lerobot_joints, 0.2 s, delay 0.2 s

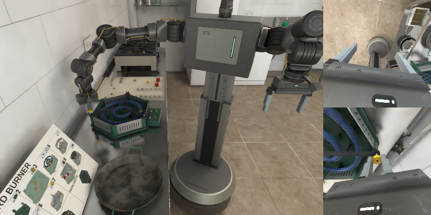R joints 89 61 -119 70 -67 1 -145, 471 -629 136, -7 -16 -99, 92 -39 0, 25. L joints 132 48 -120 128 -75 22 -172, 417 323 383, 0 0 -100, 38 -93 0, 110. Torso joints 875. Base. Camera 1159 204 790, -75 -38 -54, -45 89 -1
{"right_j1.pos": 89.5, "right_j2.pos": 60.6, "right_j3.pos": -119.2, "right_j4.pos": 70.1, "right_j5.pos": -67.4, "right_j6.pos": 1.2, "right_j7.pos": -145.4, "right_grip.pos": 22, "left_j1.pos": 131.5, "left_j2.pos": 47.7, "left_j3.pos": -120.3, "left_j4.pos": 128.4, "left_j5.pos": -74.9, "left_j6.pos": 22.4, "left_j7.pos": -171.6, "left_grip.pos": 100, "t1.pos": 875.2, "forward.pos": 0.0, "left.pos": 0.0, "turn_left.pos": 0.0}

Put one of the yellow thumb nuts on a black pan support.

{"right_j1.pos": 88.8, "right_j2.pos": 60.4, "right_j3.pos": -119.2, "right_j4.pos": 69.7, "right_j5.pos": -66.8, "right_j6.pos": 1.3, "right_j7.pos": -145.4, "right_grip.pos": 0, "left_j1.pos": 131.5, "left_j2.pos": 47.6, "left_j3.pos": -120.3, "left_j4.pos": 128.3, "left_j5.pos": -74.9, "left_j6.pos": 22.4, "left_j7.pos": -171.6, "left_grip.pos": 100, "t1.pos": 875.1, "forward.pos": 0.0, "left.pos": 0.0, "turn_left.pos": 0.0}
